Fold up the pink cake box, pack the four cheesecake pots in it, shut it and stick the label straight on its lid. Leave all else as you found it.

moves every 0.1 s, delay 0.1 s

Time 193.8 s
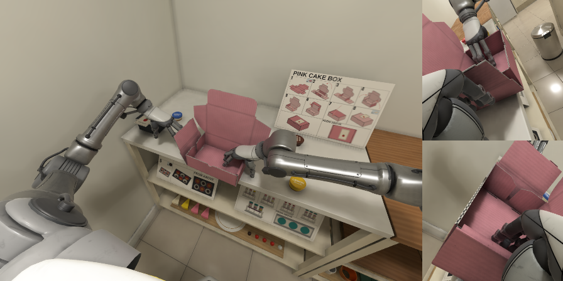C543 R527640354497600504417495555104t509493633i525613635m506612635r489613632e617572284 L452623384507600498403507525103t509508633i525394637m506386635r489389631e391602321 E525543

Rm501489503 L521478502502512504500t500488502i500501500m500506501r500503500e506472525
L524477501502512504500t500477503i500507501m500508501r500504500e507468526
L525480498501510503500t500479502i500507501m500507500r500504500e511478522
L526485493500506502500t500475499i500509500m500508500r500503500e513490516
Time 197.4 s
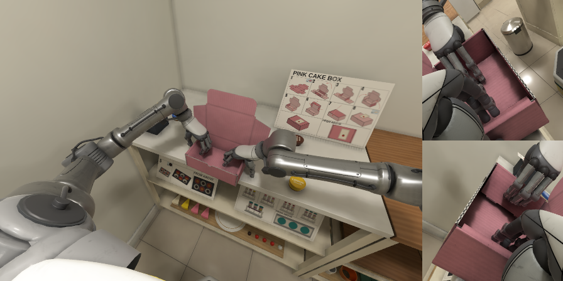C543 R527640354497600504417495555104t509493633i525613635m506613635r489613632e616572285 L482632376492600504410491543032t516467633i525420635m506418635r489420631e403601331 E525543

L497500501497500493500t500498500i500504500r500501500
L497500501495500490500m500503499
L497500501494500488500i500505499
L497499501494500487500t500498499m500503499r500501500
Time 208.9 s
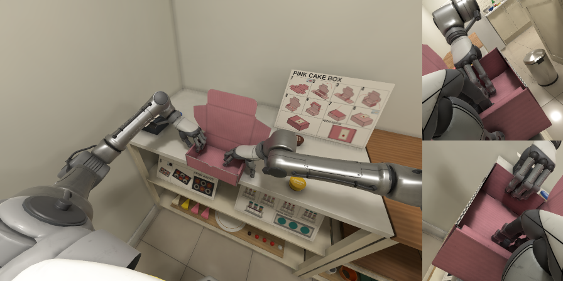C543 R527640354497600504417495555104t509493633i525613635m507612635r489613632e617572285 L481632377521597490412523542008t517458632i524434634m506433634r489432631e401606326 E525543

Rm501496502 Lt502474489
Lt502474489
Lt502475489
L504503498t502475489
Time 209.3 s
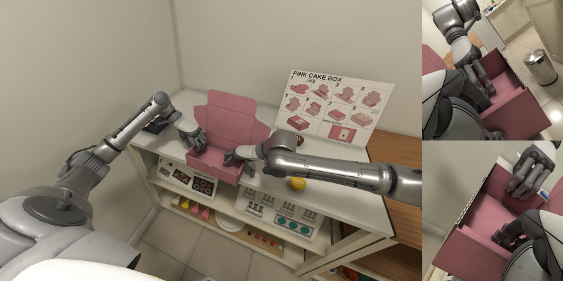C543 R527640354497600504417495555104t509493633i525613635m507612635r489613632e617572285 L481632377521597490412523542007t517458633i524435634m506433634r489432631e401606326 E525543

Rm500496502 Lt502475489
Lt501475489
Lt501475489
Lt501475489
Lt501475489
Lt501475489
Lt501475489
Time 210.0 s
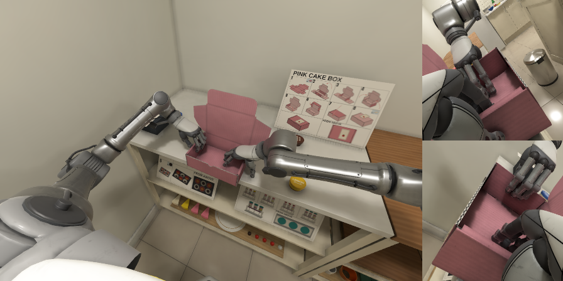C543 R527640354497600504417495555104t509493633i525613635m506612635r489613632e617572285 L481632377521597490412523542007t517458633i524435634m506434634r489433631e401606326 E525543

Lt501475489
Lt501475489
Rm501497503 L504502498499500499500t501475489
L503500498499500498500t501475489
L503499498t500475489
L503497499499499498500t500475489
L503495499499499498500t500476489i499510496
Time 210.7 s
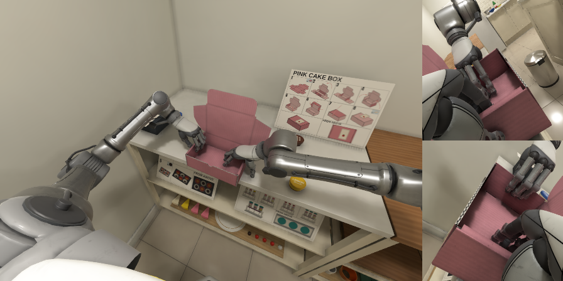C543 R527640354497600504417495555104t509493633i525613635m507612635r489613632e617572284 L480632376522597489412524542005t517457633i524437633m506435633r489434630e401606326 E525543

L502494499499500498500t500475489
L502494499500500498500t500475489
L502494499t500474489i499512496m500505498
Lt500474489
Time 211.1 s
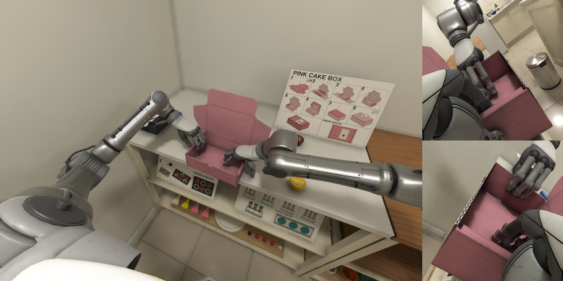C543 R527640353496600504417495555104t509493633i525613635m507612635r489613632e617572284 L480631376524596489413526541005t517457633i524437634m506435633r489434630e400606325 E525543

Lt500474489i499512495
Rm500498502 Lt500474488
Lt500474488
Lt500474488
Lt500474488
Lt500474488
Lt500474488
Rm499498502 Lt499474488
Lt499474488
Lt499474488
Lt499474488
Lt499474488
Lt499474488
Rm500499502 L503496499500500501500t499474488
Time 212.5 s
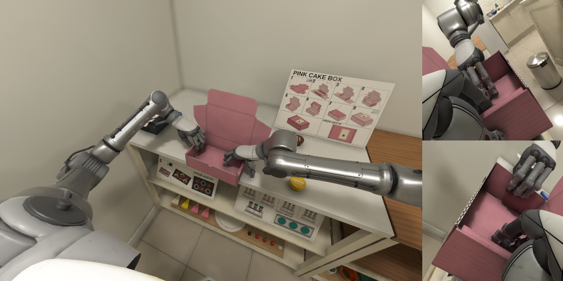C543 R527640353496600504417495555104t509493633i525613635m506612635r489613632e617572284 L480631376524596489413526541005t517457633i525437634m506436634r489434630e400606325 E525543

L503496499501500503500t499474488
L504497499503500506500t499474488
L504499498505500509500t499474488r500502500
L504499498506500511500t499474488
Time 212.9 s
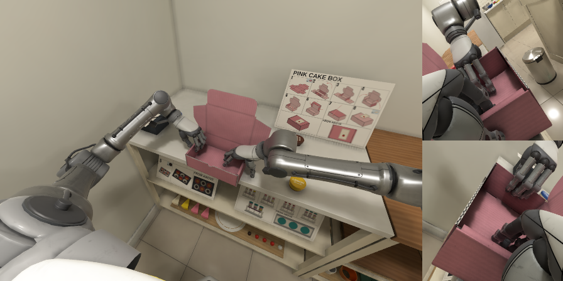C543 R527640353497600504417495555104t509493633i525613635m506612635r489613632e617572284 L480632376515599492411517542005t517457633i525438634m506436633r489434630e401604327 E525543

L504501498506500512500t499474488r500502500
L504502498506500511500t499474488m500504498r500503499
L504503498505500511500t499474488
L504504498505500511500t498474488
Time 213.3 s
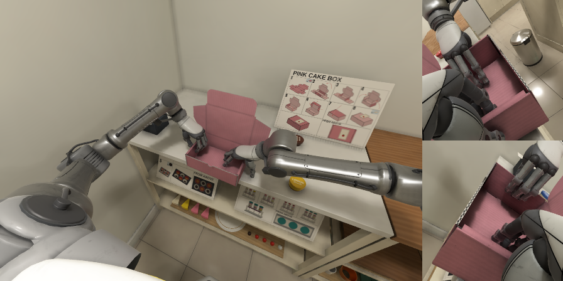C543 R527640354497600504417496555104t509494633i525613635m506613635r489613632e617572285 L481632377499600501409498542004t517457633i525438633m506436633r489436630e401601330 E525543

L504506499505500510500t498474488m500503499
L503506499504500509500t498473488r500501500
L502507499503500507500t498473488
L502507499502500505500t498473488
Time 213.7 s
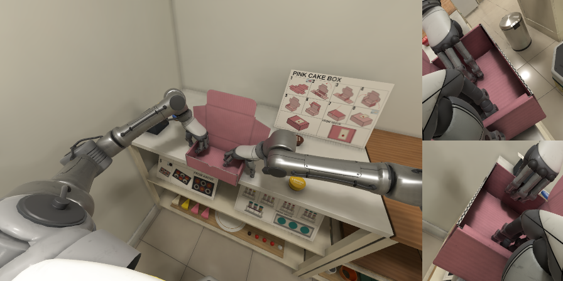C543 R527640354497600504417496555104t509494633i525613635m506613635r489613632e616572285 L481632377486599507410484542004t517458634i525439633m506437632r489436630e403599333 E525543

Lt498473487
Lt498472487r500501500
Lt498472488m500502500
Lt498472488
Lt498472488r500502500
Lt498472487
Rm501497502 Lt498472487i498509497
Lt498472487r500502499
Lt498472487
Lt498472487
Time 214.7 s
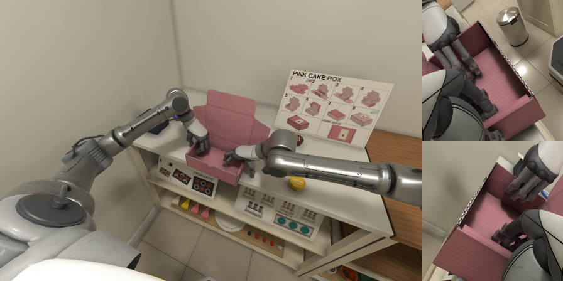C543 R527640354497600504417496555104t509494633i525613635m506613635r489613632e616572285 L481632377484598508411482542004t517458634i524439633m507437633r489437630e404599333 E525543

Lt498472487
Lt498472487
Lt498472487
R501510497 Lt498472487
R500502498496501497500 Lt498472487
R500491498 L501505500t503471486
R499473499497502497500t500498500m501496501 Lt503471486
R499455500498503498500t500498501i500498501m500497500r500498500 L501504499t503471486
R501451500499503498500m500500499 L501502500t503471486
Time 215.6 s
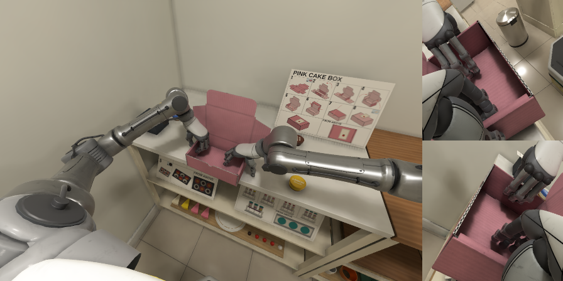C543 R527635353499600501418498557103t509493633i525613635m507611637r489613632e617568285 L481632376484598508411482542004t517457633i524438633m507436633r489436630e403599332 E525543

R507456501t500503501e505467500 L503502502t503471486
R521468503502499498500i500496500m499498499r500496500e510472494 L507502507500499500500t503472487
R535480505504496498500t500505501i500498500m499501499r500495500e517478487 L510502512500498500500t503472487e515503508
R545491504505494498500t500516502i499493502m500497500 L513502516t503472487i499511496
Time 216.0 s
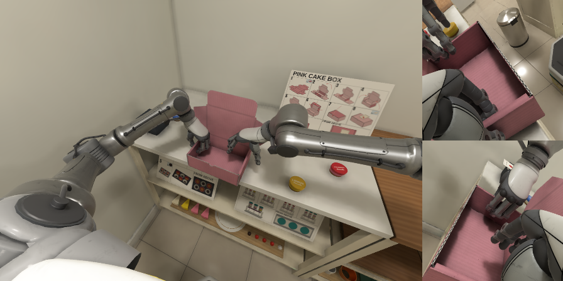C543 R533618354502600503419500558098t509494634i525608636m506609636r489609632e622554283 L483633378485599507410483541004t517457633i524437633m507436633r489436630e407600334 E525543

R550495505505493497500t500501500i500498500m500498500r500499500 L514502518500498501500t503472487
R551497506505493496500t500499499i500497500m500495500r500497500 L515502519t503472487
R551498506505493496500t500498498i500499498m500494499r500496500 L515502519501498500500t503472487
R550498505505493497500t500500499i500498499m500495500r500496500 L514502519501497500500t503472487
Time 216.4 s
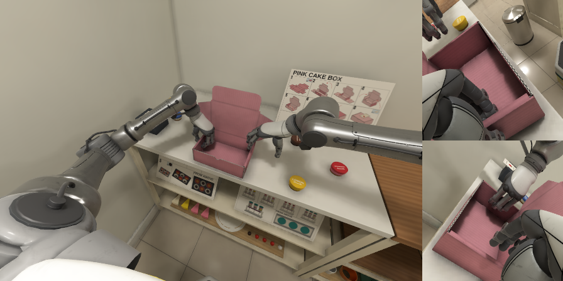C543 R553614357505599511413499549090t510499635i525604636m506605635r489605632e630550273 L488632386484599506410483539004t517457633i524437633m507436633r489436630e414598339 E525543

R547498505505493497500t500502499i500497499m500495500r500496500 L513502517t503472487
R536499504504495497500t500502500i500498500m500499500r500496500 L510502513t503472487
R524499503503497498500t500510501i500494501m500497500r500497500e504497494 L507502509501499500500t503472487
R511499501t500502500i500497500m500498500r500499500e501499499 L503502504t503472487
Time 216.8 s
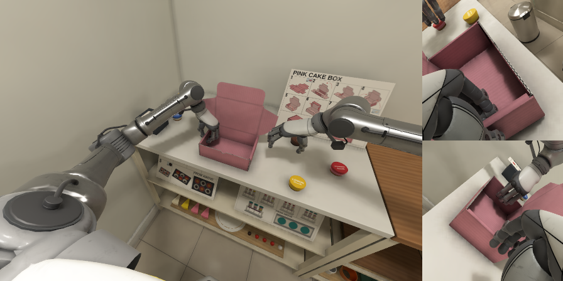C543 R571614360508598518409499541083t511502634i525600635m506600635r489599632e634549267 L493632392484599506409483537004t517457633i524437633m507436633r489436630e420596342 E525543

Rt500505500i500497500r500499500e499501502 L500502501t503472487
Rt500511500i500493500m500496500 Lt503472487m499504499
R499500499500500499500t500498500i500501500m500499500 Lt503473487m499505498
R500500499 Lt503473487
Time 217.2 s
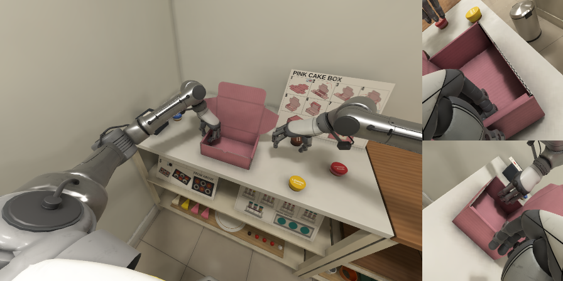C543 R573614360508598519409500541067t512512634i525593636m506596635r489598632e635549267 L494632393484599506409483537004t517457633i524437633m506435633r489435631e421596342 E525543

Lt503473487
Ri500501500 Lt502480492i499508497m500503499r500502499
Lt500494498i500502499m500501500r500501500
Lt500501500i500499500m500499500r500499500
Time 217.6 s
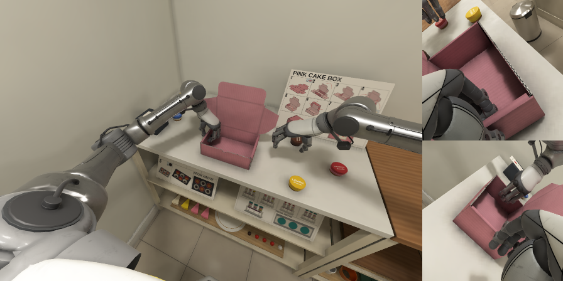C543 R573614360509598519409500541077t511504634i525598635m506597635r489598632e635549267 L494632393484599506409483537005t517457634i524437633m506436633r489435630e421596342 E525543

hold
Li500499500m500499500r500499500
Lt500500499i500499500m500499500r500499500
Lt500503499i500497500m500496500r500496500
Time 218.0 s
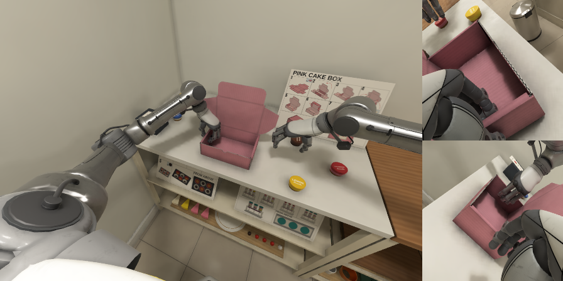C544 R573614360509598519409500541077t511504634i525598635m506597635r489598632e635549267 L494633393484598506409483537008t517459634i524435633m506434633r489434631e421596341 E525543

Lt498511500i500491501m500491501r500493500
Lt498514501i500487502m500490502r500492500
Lt498510501i500491501m500494501
Li501497501r500498501
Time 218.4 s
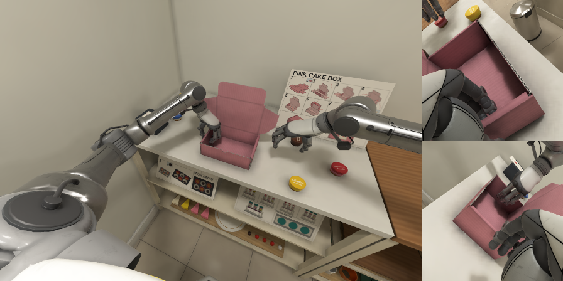C544 R573614360509598519409500541077t511504634i525598635m506597635r489598632e635549267 L493633393484598506409483537031t515471634i524424635m506424635r489426631e421596341 E525543

Li501501500m501501500
Li500502500
Li500503500m500502500
hold
L500498499
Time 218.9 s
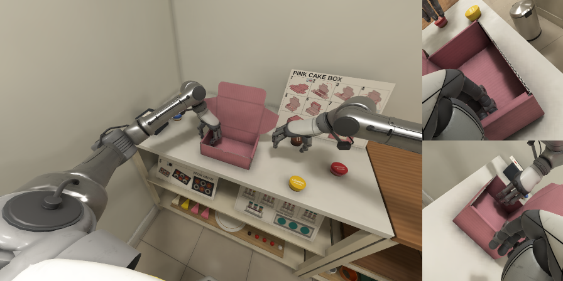C544 R573614360509598519409500541077t511504634i525598635m506597635r489598632e635549267 L493633393484598506409483536033t515473634i525424635m507425635r489425632e420596341 E525543

L500495499500500499500
L500486499498500495500
L498477500496500491500
L493470503496498490500
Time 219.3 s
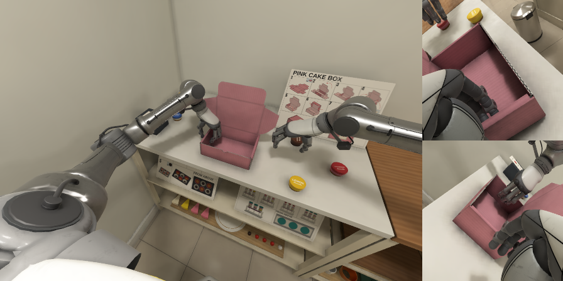C544 R573614360509598519409500541077t511504634i525598635m506597635r489598632e635549267 L494629393489599504408488537031t515473634i525426635m506426635r489425632e419595341 E525543

L489470504497496491500
L488482504498495494500
L490497503499495497500
L495508501
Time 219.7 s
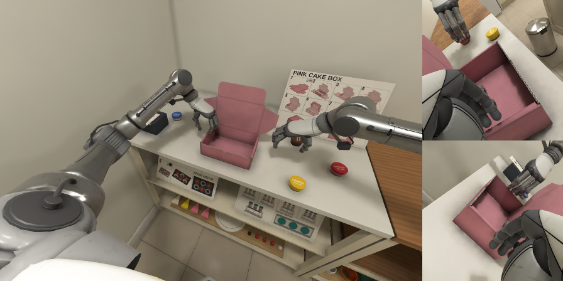C543 R573614360509598519409500541077t511504634i525598635m506597635r489598632e635549267 L490620395499600500405499532031t515473634i525426635m506426635r489425632e415594341 E525543

L499512500
L500514499m500499501
L500517499
L499517500i500497501
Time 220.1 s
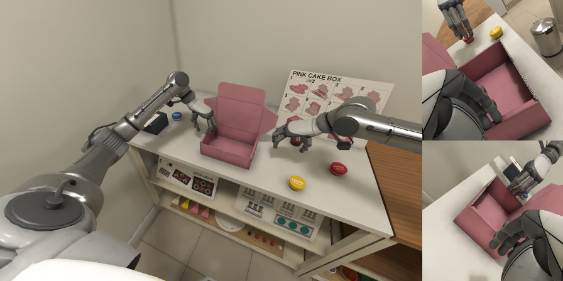C543 R573614360509598519409500541077t511504634i525598635m506597635r489598632e634549268 L489622396501600501405501530029t515473634i525428634m506428633r489425632e415595341 E525543

L498515500m501495503
L497507500i500494502m501494504
R499500500 L496499501t500503500i500491502m501490504r500497500
R500500497 L491490504502498502500t499506500i500487502m501485504r500494500
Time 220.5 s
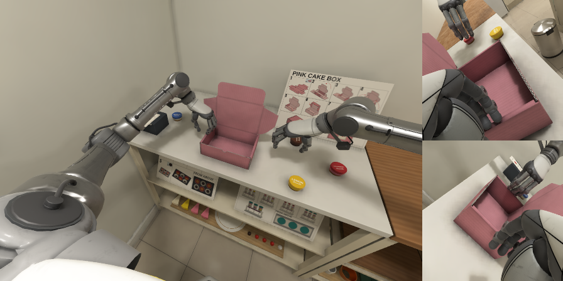C543 R573614360509598519409500541077t511504634i525598635m506597635r489598632e635549268 L489622396501600500405501530030t515473634i525427635m507428634r489425632e415594341 E525543

R502500493 L484482509505495500500t500502500i500493501m500490503r500498500
R503501487 L472480515508492499500t500503500i500499500m500495501r500497500
R504503483 L463485520510490499500i500502499m499502499
R505504482 L459490526511488498500t499505500i500499499m499500498r500495500
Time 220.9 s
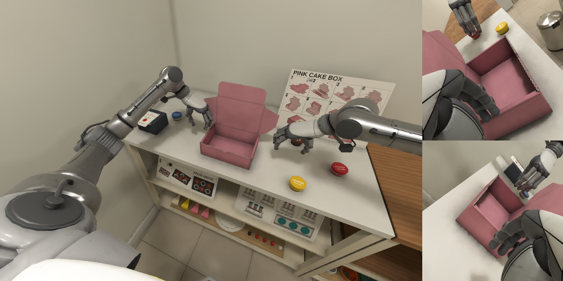C544 R574615356509598519409500541077t511504634i525598635m506597635r489598632e637549263 L480616401501600508402500522045t514478634i525418636m507416637r489420632e406591338 E525543

R505505483 L461493530510487498500t499508500i500494499m500496498r500492500
R506505483 L467496536507486500500t498510500i500491500m500492499r500490500
R506506483 L472498542504485500500t498510500i500490500m500490500r500490500
R506505482 L476499545502484500500t498510500i500490500m500490500r500490500
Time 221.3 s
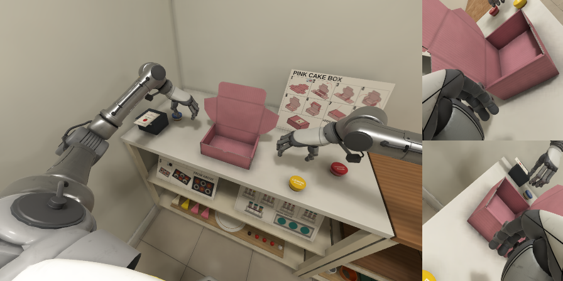C543 R576617350509598519409500541077t511504634i525598635m506597635r489598632e641550257 L465614416501598520400500503060t512487634i525411635m507411635r489410632e403589337 E525543

R506505482 L478500546501483501500
R506505482 L478500546501483501500
R506505482 L479502545501483501500
R506504483 L482507540502485501500
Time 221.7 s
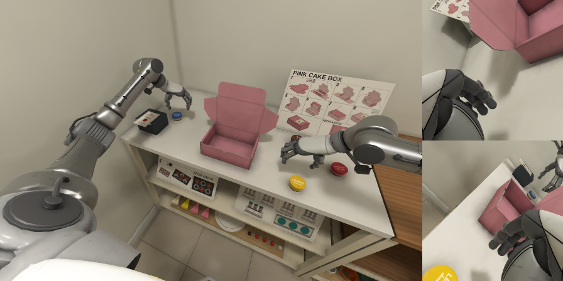C544 R578619343509598519409500541077t511504634i525598636m506597635r489598632e643550251 L454614436496598519402500479076t511495634i525403635m507403635r489402632e411583343 E525543

R505504484 L486511532502488501500
R504504487 L492515519501493501500
R502502491e501497497 L497514507501497501500
R501501495e501497499 L500508501
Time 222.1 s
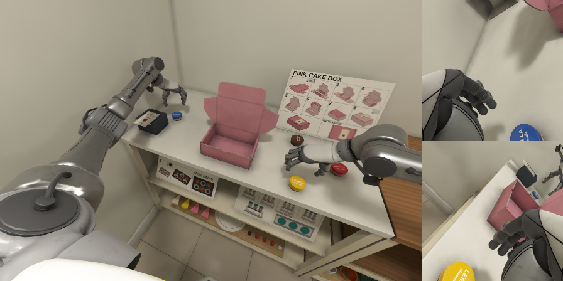C544 R580621337509598519409500541077t511504634i525598636m506597635r489598632e645550247 L449620448493598518406500465077t511495634i525403635m507403635r489402632e417580347 E525543

L500502499
hold
hold
hold
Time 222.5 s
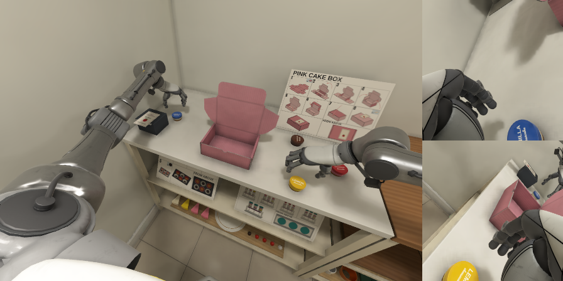C544 R580622336509598519409500541077t511504634i525598636m506597635r489598632e645550247 L449621449492598519407500464077t511495634i525403635m507403635r489402632e418581347 E525543

R500499498
L500498497
R499498498
hold
hold
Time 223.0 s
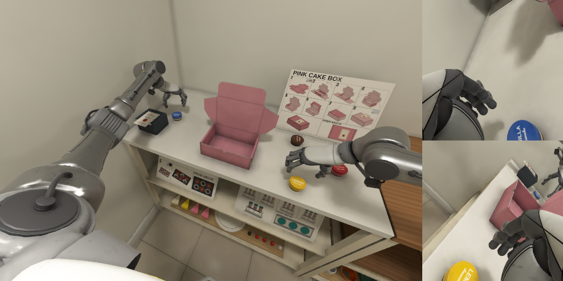C544 R580621336509598519409500541077t511504634i525598636m506597635r489598632e645550247 L449621448492598519407500464077t511495634i525403635m507403635r489402632e417581347 E525543

hold
R500507498t500501500i500498500m500498500r500498500 L501505498t500499500i500503500m500502500r500501500
R499514497t501504500i500495500m500496500r500495500 L501513498t501496500i500505500m500505500r500504500
R499523497m500496500 L500523498i500504500
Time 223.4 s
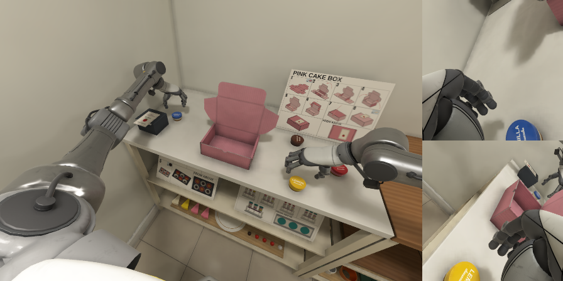C543 R580624336509598519409500541074t511506634i525595635m506595635r489596632e645552247 L449624449492598519406500465073t511494634i525406635m507405635r489404632e418582347 E525543

R499529497t500500499i500501500m501500500 L500528498t500501500i500501500m500501500r500503500
R499529497t500504500i500498500m500498500 L501528498t500496500i500503500m500501500
R499523498t500501500i500499500m500499500 L501522498t500499500i500501500
R500515498t500504500 L500514498i500501500
